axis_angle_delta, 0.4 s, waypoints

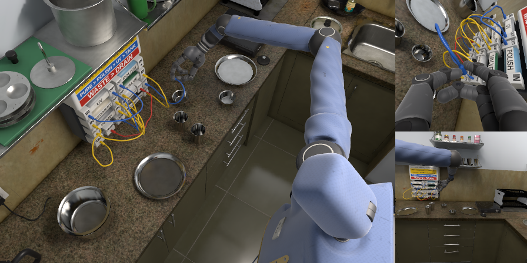R 723 -732 288, 51 60 -62, 75 4 66, 0, tips 0 -9 167, 15 13 178, -15 -25 119. Base. Camera 285 302 1502, 17 -53 -83, -95 -31 0

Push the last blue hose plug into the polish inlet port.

position: 9.1 1.8 3.9; rotation: 0.14 -0.85 0.51 19.7; thumb: 0.0 0.7 -0.3; index: 0.0 -1.7 -0.8; middle: 0.0 -0.1 0.0
base: 0.0 0.0 0.0
